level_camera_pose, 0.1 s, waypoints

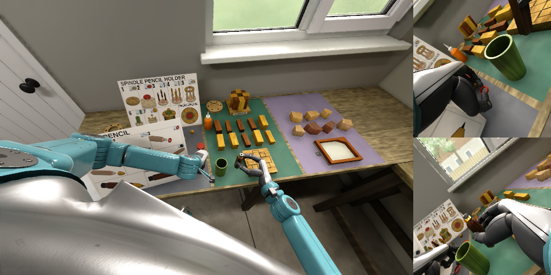R 140 553 295, -85 17 49, 50 -1 87, 17, tips 15 29 124, 24 61 125, 6 62 125. L -20 641 313, 0 100 0, -26 0 -96, 8, tips 18 -30 107, 18 -62 108, 6 -44 65. Base. Head 25 53. Camera 667, 0 80 60, 100 0 0
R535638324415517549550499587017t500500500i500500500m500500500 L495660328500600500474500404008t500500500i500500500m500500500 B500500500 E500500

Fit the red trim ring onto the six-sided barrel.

R535638325415518549550499587003t504522492i498489496m499490496 L496631328500600500474500403000t500498499i501506497 E499500
